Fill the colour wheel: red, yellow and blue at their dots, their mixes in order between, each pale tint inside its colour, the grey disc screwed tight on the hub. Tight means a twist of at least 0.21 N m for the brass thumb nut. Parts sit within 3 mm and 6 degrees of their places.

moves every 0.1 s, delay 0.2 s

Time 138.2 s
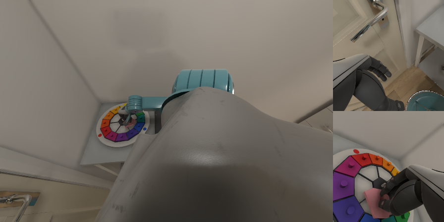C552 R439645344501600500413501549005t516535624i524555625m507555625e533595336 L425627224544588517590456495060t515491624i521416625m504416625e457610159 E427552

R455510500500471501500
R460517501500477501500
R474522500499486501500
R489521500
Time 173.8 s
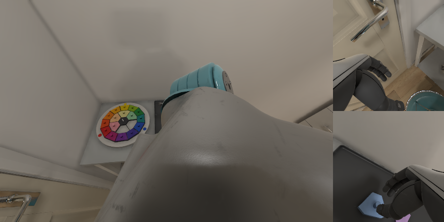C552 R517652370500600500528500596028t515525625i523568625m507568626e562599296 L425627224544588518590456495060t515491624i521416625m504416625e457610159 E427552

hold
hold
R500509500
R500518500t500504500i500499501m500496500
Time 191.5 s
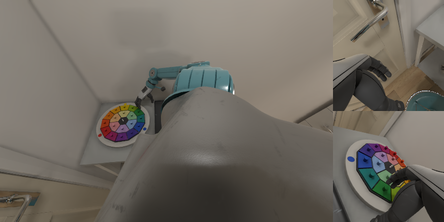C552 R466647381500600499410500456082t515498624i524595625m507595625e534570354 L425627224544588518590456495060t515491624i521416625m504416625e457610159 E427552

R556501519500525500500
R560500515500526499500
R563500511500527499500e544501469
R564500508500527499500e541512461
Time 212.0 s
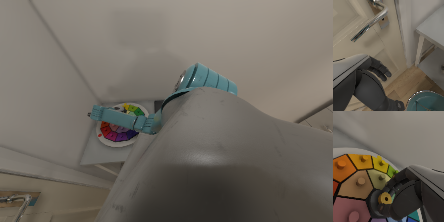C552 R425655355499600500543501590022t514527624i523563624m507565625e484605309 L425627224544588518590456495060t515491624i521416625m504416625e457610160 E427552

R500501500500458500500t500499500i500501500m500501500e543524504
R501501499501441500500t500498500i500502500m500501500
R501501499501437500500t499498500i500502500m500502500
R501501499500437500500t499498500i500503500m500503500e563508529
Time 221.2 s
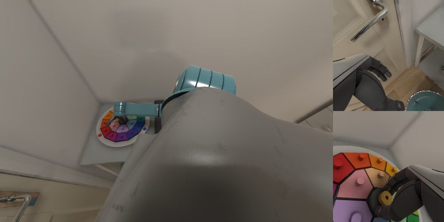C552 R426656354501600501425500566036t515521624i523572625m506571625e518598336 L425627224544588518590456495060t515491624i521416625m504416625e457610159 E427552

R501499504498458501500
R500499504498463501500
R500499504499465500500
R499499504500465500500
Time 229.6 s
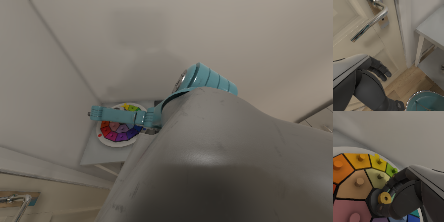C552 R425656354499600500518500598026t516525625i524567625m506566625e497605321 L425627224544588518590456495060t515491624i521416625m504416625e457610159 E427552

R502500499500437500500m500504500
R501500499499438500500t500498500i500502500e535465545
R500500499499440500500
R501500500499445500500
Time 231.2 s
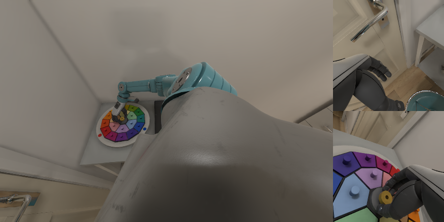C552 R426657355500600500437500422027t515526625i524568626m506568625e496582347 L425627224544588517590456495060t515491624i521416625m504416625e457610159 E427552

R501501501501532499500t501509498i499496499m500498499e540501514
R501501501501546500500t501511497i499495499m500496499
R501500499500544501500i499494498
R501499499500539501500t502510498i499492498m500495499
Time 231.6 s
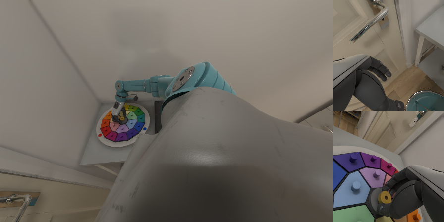C552 R426656355501600501436501423024t515529624i524567626m506567625e497581348 L425627224544588518590456495060t515491624i521416625m504416625e457610159 E427552

R500500499499536501500
R500500499499535501500
R501499498500533501500
R500500498500531500500t503509498i499494499m500497499e513509494
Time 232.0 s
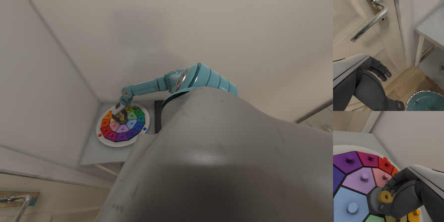C552 R426656355501600501404501472021t514530624i524566625m506566625e512578352 L425627224544588518590456495060t515491624i521416625m504416625e457610159 E427552

R499500498500532500500t504507498i499495499m500497499
R499500498500539500500t504506498m500498499
R499500498500548501500t504505499i499496499
R499500499501555501500t504505499
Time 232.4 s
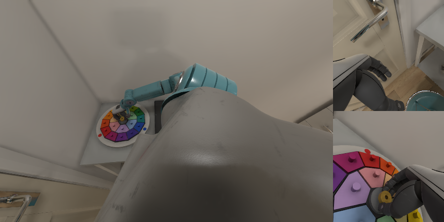C552 R426656354501600500402501518022t514529624i524566626m506566625e517581350 L425627224544588518590456495060t515491624i521416625m504416625e457610159 E427552

R499499499501559500500t504507498i499495498
R499499499501562500500t503509498i500494498m500497499
R499499500501563500500e452524459
R498499500501562500500t503511497
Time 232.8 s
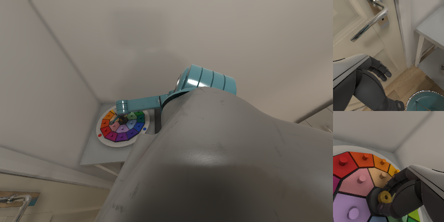C552 R426656354500600499441501581022t515529624i523566626m506566625e513597337 L425627224544588517590456495060t515491624i521416625m504416625e457610159 E427552

R498499500501562499500t503512497i499494499m500497499
R498499500500562499500
R498499501500562499500t504512497
R499499500501535499500t503506499i499497499m500499500
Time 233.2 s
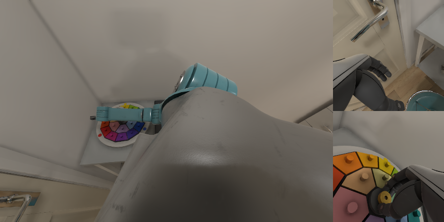C552 R426656354499600500527501596022t514528624i524565625m506565624e492603321 L425627224544588517590456495060t515491624i521416625m504416625e457610160 E427552

R499499500501487499500t501500500i500501500m500499500e512504505
R500499500500452500500t501499500m500501500
R501499499500439500500t501498500i500502500m500501500
R500500499500437499500t500499500i500502500m500502500e560504533
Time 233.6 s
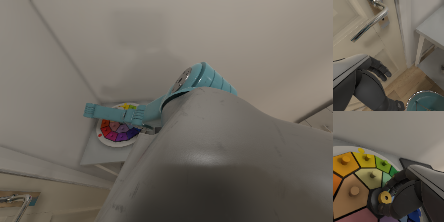C552 R426656354500600500564500577023t513528624i524566625m506566625e480599316 L425627224544588518590456495060t515491624i521416625m504416625e457610160 E427552

R501501499499437499500t499498500i500503500m500503500
R502501499499437499500t499497500i500504500m500503500
R502501499499437500500e544472543
R501501499499438500500t500498500m500502500
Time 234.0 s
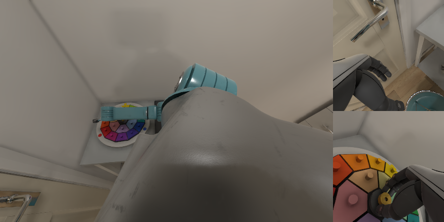C552 R426656354500600500471500596029t514524625i524568625m506568625e509600332 L425627224544588518590456495060t515491624i521416625m504416625e457610159 E427552

R501500499499441500500t501499500i500501500m500502500
R501500499499446500500
R501499501499457500500
R500499503499465500500m500501500
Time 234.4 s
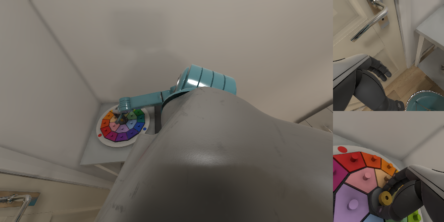C552 R426656354501600500412500548033t514522624i524571625m506570625e517589345 L425627224544588518590456495060t515491624i521416625m504416625e457610159 E427552

R500499502499468500500
R500499503500469501500
R500499502500469501500
R499500500499468500500
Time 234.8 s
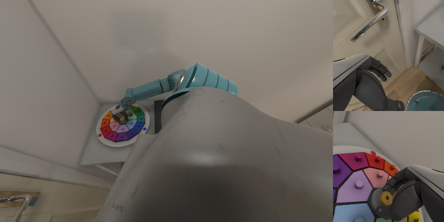C552 R426656354501600500401501488034t515522624i524571625m506572625e513577353 L425627224544588518590456495060t515491624i521416625m504416625e457610159 E427552

R499500500499467500500
R499500500500462500500t500506500i500495500m500496500
R499500501500454500500
R499499500500455500500i500495500m500496500
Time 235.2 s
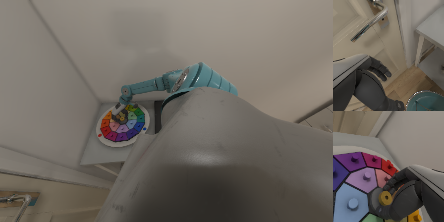C552 R426656355500600500413500450035t515522624i524571625m506572625e507579351 L425627224544588517590456495060t515491624i521416625m504416625e457610159 E427552

R499499499500472500500t500503500i500499500m500496500
Rt500503499i500498499m500499500
R501500500t501508498i499496499m500498499
Rt501511497i499494499m500497499
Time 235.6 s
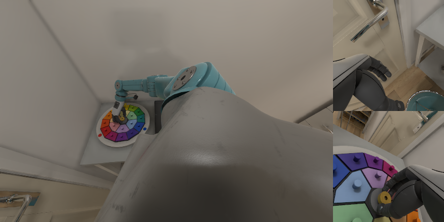C552 R426656354499600500453499412025t515527625i524567626m506567625e490580346 L425627224544588517590456495060t515491624i521416625m504416625e457610159 E427552

Rm500496498
R500500500500506499500t501511497i499493498m500495498
R501501501500525500500e532499513
R501500501501542500500m500496499
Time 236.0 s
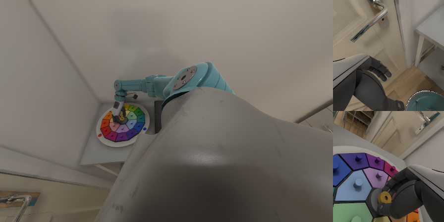C552 R426656354500600500453500412023t515529624i524566626m506566624e490580346 L425627224544588518590456495060t515491624i521416625m504416625e457610159 E427552

R502499500500544500500
R501499500500538501500
R501500500500533501500
R501500499500532500500
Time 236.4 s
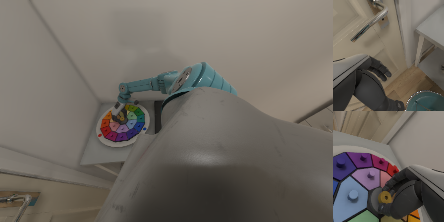C552 R426656355501600501418501443022t513529624i524566625m506566624e505579351 L425627224544588518590456495060t515491624i521416625m504416625e457610159 E427552

R501500499500531500500t504510498e515498502
R500500499500531501500e516509496
R500500499500532501500
R500500498500533500500
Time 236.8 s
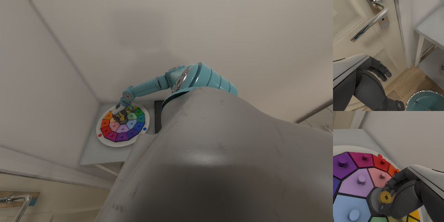C552 R426656354501600500401501486021t513530624i524566625m506566624e513576353 L425627224544588518590456495060t515491624i521416625m504416625e457610159 E427552

R500500498500541500500
R500500499500549500500
R499500499501556500500
R499500500501560500500
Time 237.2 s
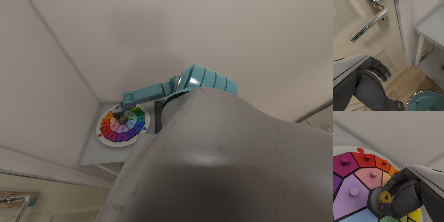C552 R426656354501600499406501535022t513530624i524566625m506566624e517584348 L425627224544588517590456495060t515491624i521416625m504416625e457610159 E427552

R499499500501563500500
R499499500501563500500
R499499500501563499500e444511461
R499499500501563499500
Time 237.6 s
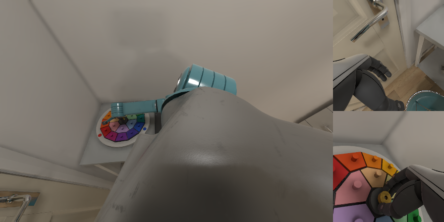C552 R426656354500600499464501593022t514529624i524566625m506565624e508600333 L425627224544588517590456495060t515491624i521416625m504416625e457610160 E427552

R499499501501562499500
R499499501501560499500t504510498i499495499m500498500
R499499500501526499500t502504499i500498500m500499500
R500499500501479499500t501500500i500501500m500501500
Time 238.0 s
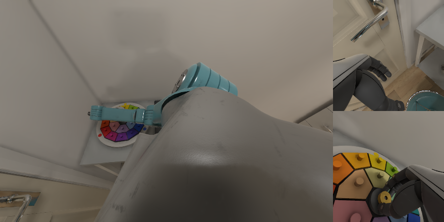C552 R426656354499600499551501586022t514528624i524565625m506565624e485601318 L425627224544588517590456495060t515491624i521416625m504416625e457610160 E427552

R501499500501448500500t500498500i500501500e551518520
R501499500500439499500t500498500i500502500m500502500
R501501499500437499500t500499500i500503500m500502500
R501501499500437499500t500497500i500504500m500504500
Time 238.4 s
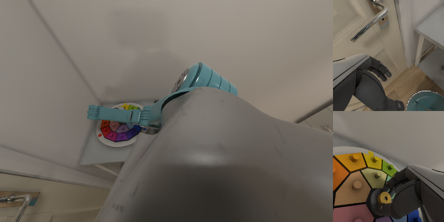C552 R425656354499600500543500590025t514527625i524567625m506567625e487602319 L425627224544588518590456495060t515491624i521416625m504416625e457610159 E427552

R501500499500437500500t500495500e550479542
R501500500499437500500t500496500i500502500m500503500
R502501500499439500500t501498500
R501500500499441500500i500501500
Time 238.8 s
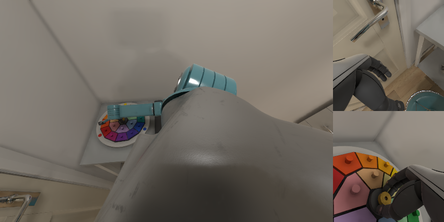C552 R425656354500600501456499590032t514524625i524570625m506570625e510599334 L425627224544588518590456495060t515491624i521416625m504416625e457610159 E427552

R501499501499448500500
R500499503499459501500
R500499503500467501500
R500499502500469500500
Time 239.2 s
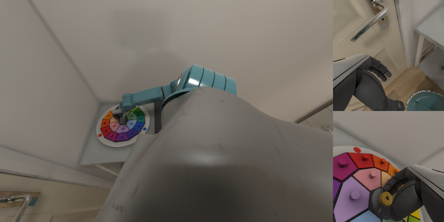C552 R426657354501600500402501520035t515521625i524572625m506571625e517581351 L425627224544588518590456495060t515491624i521416625m504416625e457610159 E427552

R500500502500469500500
R500500502500469500500
R500500501499468500500
R499499500499467500500t500502500i500499500
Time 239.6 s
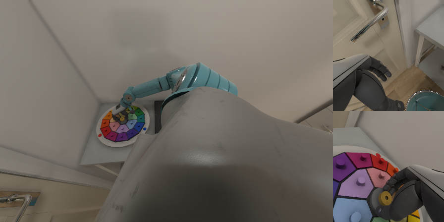C552 R426656354501600501402501481035t515521625i524572625m506571625e513577353 L425627224544588518590456495060t515491624i521416625m504416625e457610159 E427552

R499499500500461500500t500506500i500495500m500496501
R499500500500453500500
R499500500500457500500t500506500i500495500m500495500
R499499499500476500500t500501500i500499500m500499500
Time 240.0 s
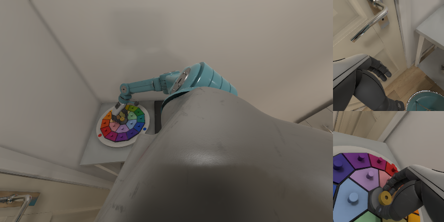C552 R426656355501600500423501436032t515523625i524570625m506571625e503580350 L425627224544588517590456495060t515491624i521416625m504416625e457610159 E427552

R501500500501502499500t500506499i500497500m500497499
R501501501501529499500t501510497i499495499m500496498e537499515
R501501501500545500500t501512497i499494499m500495498
R502500499500544500500i499494498
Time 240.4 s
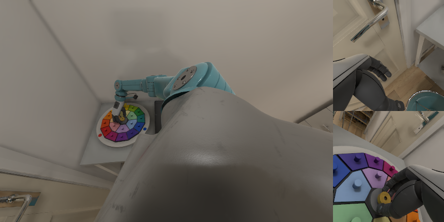C552 R426656354500600500449500414025t515527625i524567626m506567625e492580346 L425627224544588517590456495060t515491624i521416625m504416625e457610159 E427552

R501499499500537500500t502510498i499492498m500495499
R501500499500533501500
R501500499500532501500i499493498
R501500498500531501500t503509498i499495499m500496499e515500501
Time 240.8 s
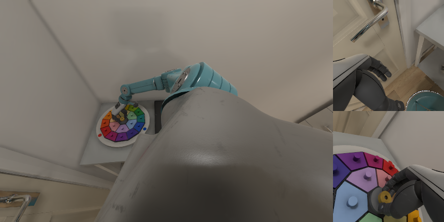C552 R426656355501600501410502457022t514530624i524566625m506566625e508578352 L425627224544588518590456495060t515491624i521416625m504416625e457610159 E427552

R500500498500530501500t504507498m500497499
R500500498500531501500t504506499i499496499e513516490
R500500498500534500500t504504499m500498499
R500500498500542500500
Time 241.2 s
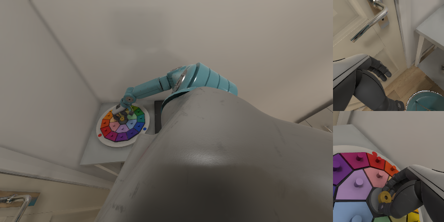C552 R426656354501600500400501500022t514530624i524567626m506566625e515577353 L425627224544588518590456495060t515491624i521416625m504416625e457610159 E427552

R499500499500550501500
R499499499501557501500t503506499m500496499
R499499499501561500500t503508498i499494499
R499499500501563500500t503509498m500496499
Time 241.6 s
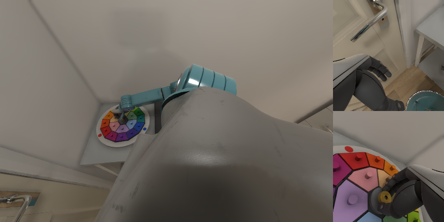C552 R426656354501600499417501555023t515529624i524567626m506566625e517589345 L425627224544588517590456495060t515491624i521416625m504416625e457610159 E427552

R499499500501563500500e450521460
R499499500501563500500t502508498
R498499500502562499500t502507498i500496498m500498499
R498499500501562499500t502507499i500497499
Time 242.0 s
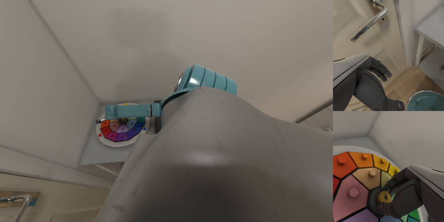C552 R426656354500600499502501600022t516529624i524566626m506565625e496603324 L425627224544588517590456495060t515491624i521416625m504416625e457610160 E427552

R499499500501557499500t502505499m500499500
R499499500501520499500t501502500i499499500m500499500
R500499500501475500500t501500500i499500500m500499500e525510509
R501499500501450501500t500498500i500501500m500501500
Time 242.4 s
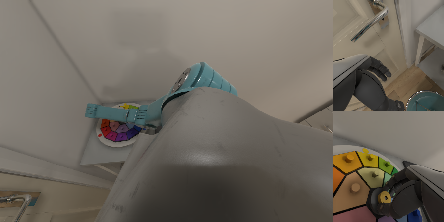C552 R426656354500600499570501571023t515528625i524566625m507565625e477598316 L425627224544588517590456495060t515491624i521416625m504416625e457610160 E427552

R501499500501445500500t500498500i500501500m500502500
R500500500500445500500t500498500i500502500m500503500e552503530
R500501500500445500500t500495500i500505500m500505500
R501500500500444500500
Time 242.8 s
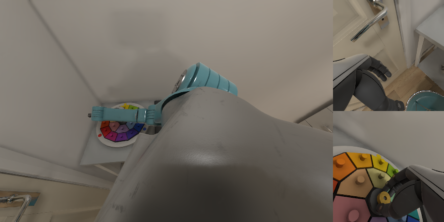C552 R425656354500600500524500597026t516526625i524567626m506567625e492603322 L425627224544588518590456495060t515491624i521416625m504416625e457610159 E427552

R501500500499444500500t499497500i500503500e541476538
R500500500499445500500
R500500501499446501500
R500500501499450501500
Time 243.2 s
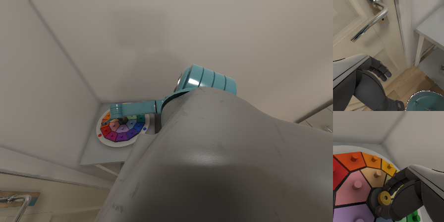C552 R426656354501600501438500578035t515521625i524572626m506572625e515594340 L425627224544588518590456495060t515491624i521416625m504416625e457610159 E427552

R500499502499456500500
R500499502499460500500
R500499503499465501500
R500499504499469501500e487481511
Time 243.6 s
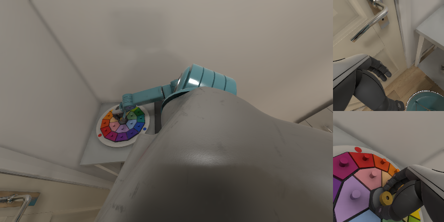C552 R426656353501600501404501527036t515521625i524572626m506572625e517584349 L425627224544588518590456495060t515491624i521416625m504416625e457610159 E427552

R499499504499471500500e485490505
R498499503500469500500
R499499501500465500500
R499499500499462500500
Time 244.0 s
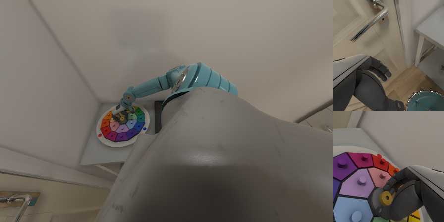C552 R426656354501600501402501479036t515521625i524572626m506572625e512576354 L425627224544588517590456495060t515491624i521416625m504416625e457610159 E427552

R499499499499471501500
hold
R500500501500497500500
hold
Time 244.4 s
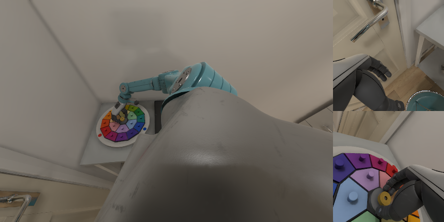C552 R426656354500600500423500436036t515521625i524572626m506572625e503579351 L425627224544588517590456495060t515491624i521416625m504416625e457610159 E427552

hold
R500500500t500503500i500498500m500499500
Rt500507500i500492500m500493500
Ri500489500m500489500
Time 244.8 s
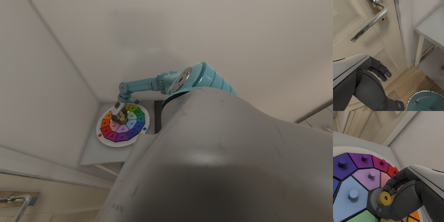C552 R426656354500600500425500434036t515521625i524572626m506572625e502579350 L425627224544588518590456495060t515491624i521416625m504416625e457610159 E427552

Rt500506500i500494500m500495500
Rt500503499i500498499
Rt502518494i499492497m499493496
Rt503530489i498486495m499487494
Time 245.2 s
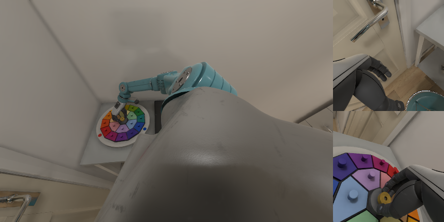C552 R426656354500600500425500434024t515526625i524565626m507566626e503579350 L425627224544588518590456495060t515491624i521416625m504416625e457610159 E427552

Rt504536484i497481493m499482491
hold
Ri497480493
Rt505530488i498482494m500485494
R500500500501505500500t504524492i498486496m500488496
